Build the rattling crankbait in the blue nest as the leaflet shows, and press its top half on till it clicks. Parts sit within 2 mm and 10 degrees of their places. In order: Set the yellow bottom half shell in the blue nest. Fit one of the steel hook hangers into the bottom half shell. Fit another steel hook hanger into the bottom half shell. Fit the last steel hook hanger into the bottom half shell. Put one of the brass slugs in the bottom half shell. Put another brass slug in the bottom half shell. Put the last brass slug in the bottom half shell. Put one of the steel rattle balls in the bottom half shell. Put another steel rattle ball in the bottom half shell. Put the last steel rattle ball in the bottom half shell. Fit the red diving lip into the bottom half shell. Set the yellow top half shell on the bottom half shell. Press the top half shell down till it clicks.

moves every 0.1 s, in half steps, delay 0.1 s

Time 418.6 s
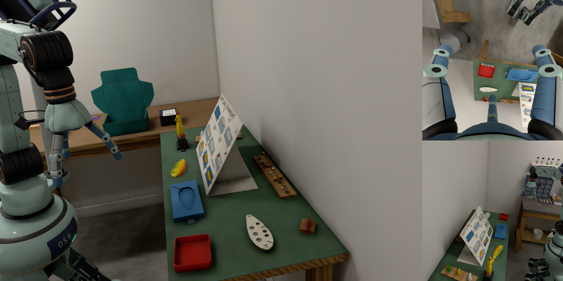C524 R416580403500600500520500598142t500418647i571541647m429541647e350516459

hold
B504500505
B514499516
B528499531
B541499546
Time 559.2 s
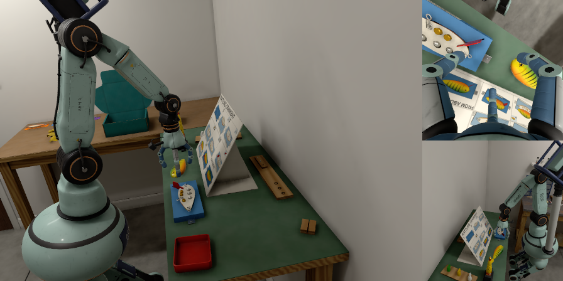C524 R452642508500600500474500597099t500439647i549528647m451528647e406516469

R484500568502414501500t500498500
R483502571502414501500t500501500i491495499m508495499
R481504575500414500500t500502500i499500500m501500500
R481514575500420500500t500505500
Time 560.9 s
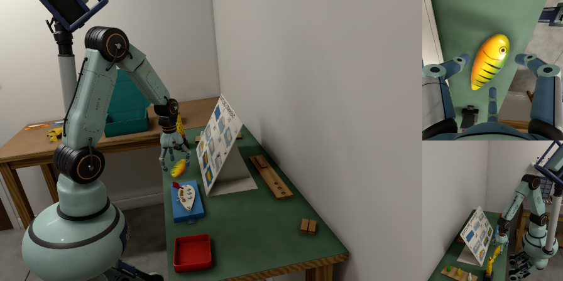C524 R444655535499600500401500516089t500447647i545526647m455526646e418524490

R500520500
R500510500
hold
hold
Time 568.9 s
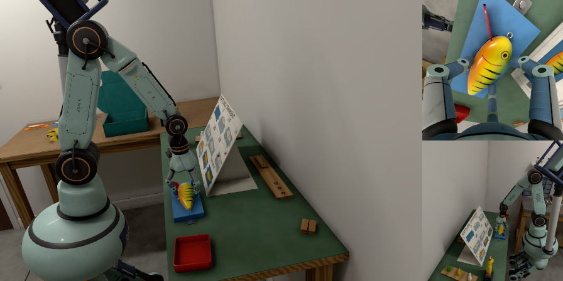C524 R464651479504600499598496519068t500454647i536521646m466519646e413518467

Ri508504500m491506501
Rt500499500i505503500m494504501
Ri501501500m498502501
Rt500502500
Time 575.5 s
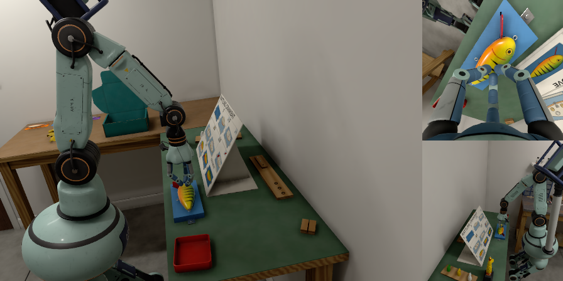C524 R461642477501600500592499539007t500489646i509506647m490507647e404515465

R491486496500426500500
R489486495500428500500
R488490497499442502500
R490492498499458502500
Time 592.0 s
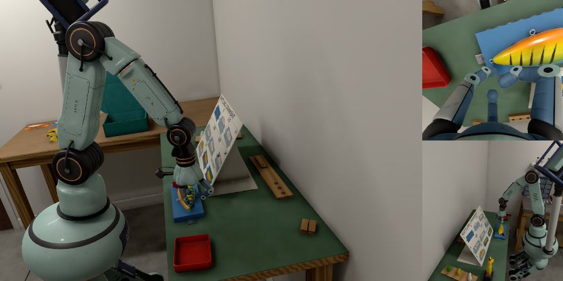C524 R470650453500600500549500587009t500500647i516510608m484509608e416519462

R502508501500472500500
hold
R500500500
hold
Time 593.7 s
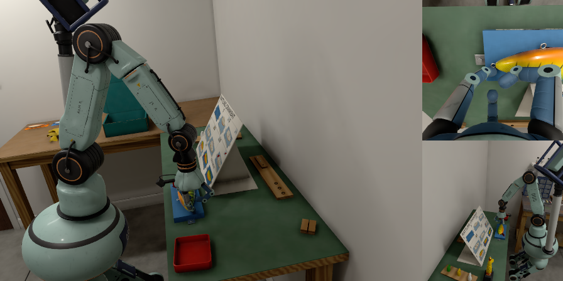C524 R469654453500600500533500594009t500500647i516510608m484509608e421521461

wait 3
R502500501
R504500502
R504496500
R504490500
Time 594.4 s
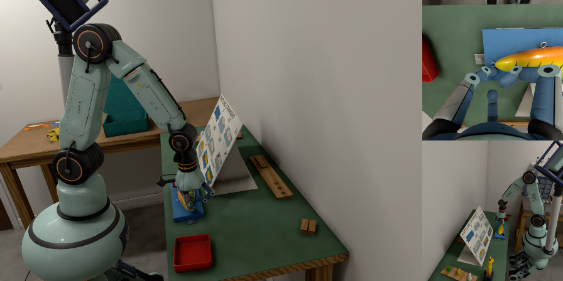C524 R470654453500600500533500594009t500500647i516510608m484509608e421521461

R502482501
R500476500
R500470500
R498462504
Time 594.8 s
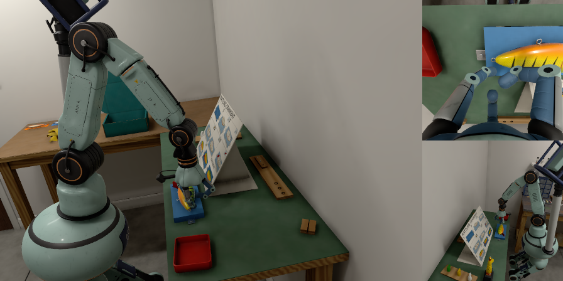C524 R470650453500600500533500594009t500500647i516510608m484509608e418519462

R492454518500502500500
R481452535500506500500
R470468556500508500500
R461484570500508500500
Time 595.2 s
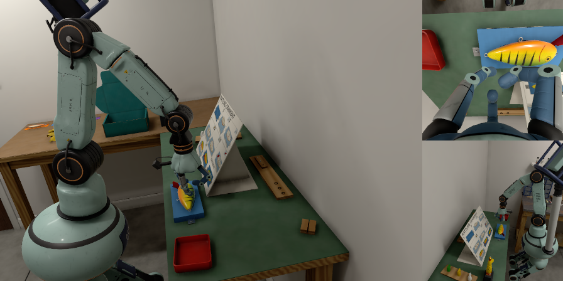C524 R467640459500600500536500593009t500500647i516510608m484509608e408516463

R463492571502506501500
R467494562502506501500
R476496546
R485498528
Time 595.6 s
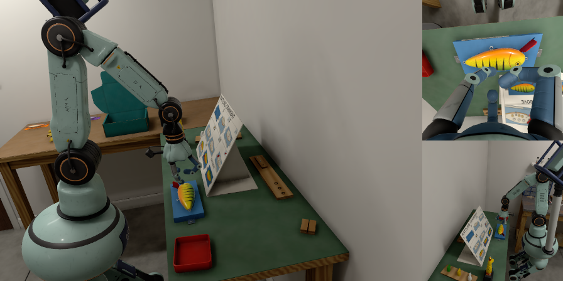C524 R460638473501600500541500591009t500500647i516510608m484509608e399514464

R491500514
R497500505
hold
hold
Rt500499500i501500501m500500501
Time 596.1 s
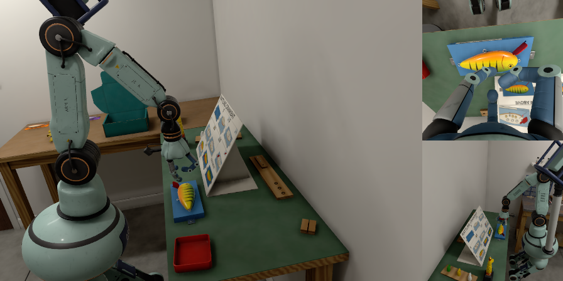C524 R458638476500600500541500591009t500500647i516510608m484509608e398514464

Rt500483506i506503513m494503513
Rt500446507i529517532m471517532
Rt500418495i561535528m439536528
Rt500413477i570540508m430541508
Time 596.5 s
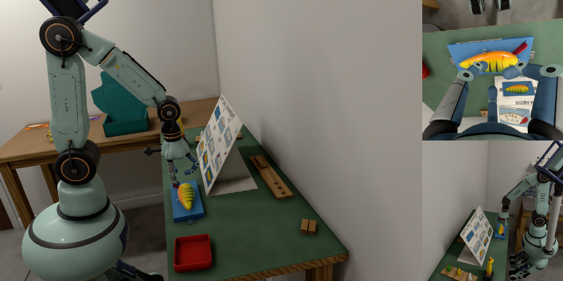C524 R458638476500600500541500591051t500468655i530517631m470517631e398514464

Rm448530492
Rt500469480i528516486m472516486
hold
hold
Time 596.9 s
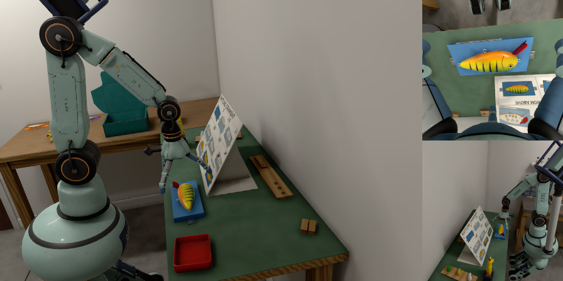C524 R458638476500600500541500591142t500394629i593554631m407554631e398514464

hold
hold
hold
hold
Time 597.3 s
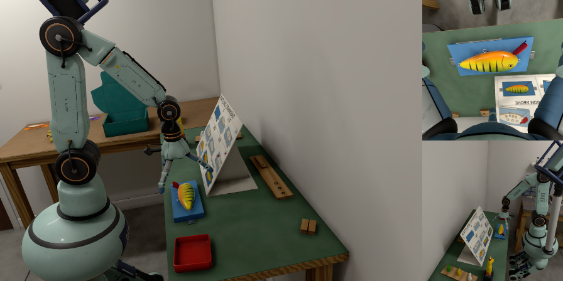C524 R458638476500600500541500591142t500392627i596555628m405555629e398514464

hold
hold
hold
hold
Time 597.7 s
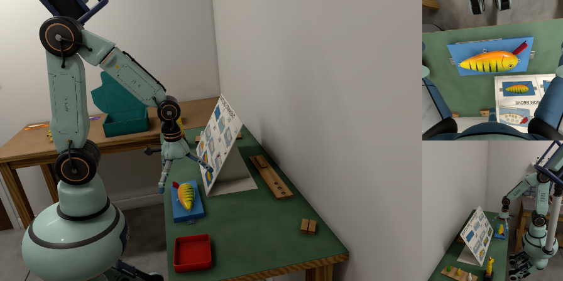C524 R458638476500600500541500591142t500392627i596555628m405555629e398514464

done
